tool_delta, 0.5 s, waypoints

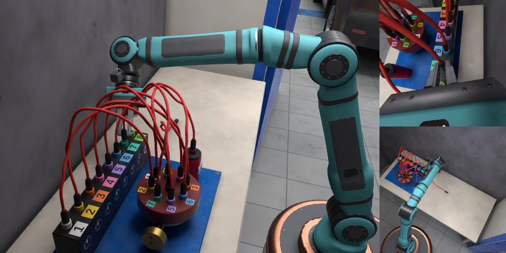R -142 549 762, 3 74 -67, -100 0 -6, 15. Base. Camera 704, 4 56 83, 100 -7 0

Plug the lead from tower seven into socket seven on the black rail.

R487499518500496500485 B500500500
